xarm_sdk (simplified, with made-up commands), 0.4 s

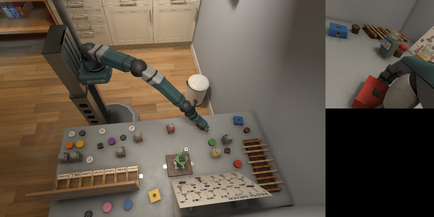R 738 -412 22, 28 14 -95, 58 -81 6, 53, tips 15 10 124, 21 78 126, 4 79 126. Base. Camera 364 -888 1115, 9 50 -86, 99 -13 3
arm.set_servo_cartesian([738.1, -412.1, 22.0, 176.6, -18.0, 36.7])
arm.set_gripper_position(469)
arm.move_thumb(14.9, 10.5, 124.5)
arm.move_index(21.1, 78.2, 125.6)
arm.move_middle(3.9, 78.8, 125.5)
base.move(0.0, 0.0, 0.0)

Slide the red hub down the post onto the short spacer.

arm.set_servo_cartesian([736.6, -413.2, 22.0, 176.6, -30.1, 25.7])
arm.set_gripper_position(337)
arm.move_thumb(15.0, 15.0, 124.5)
arm.move_index(20.9, 75.0, 125.7)
arm.move_middle(4.0, 76.8, 125.3)
base.move(-0.1, 0.0, 0.0)
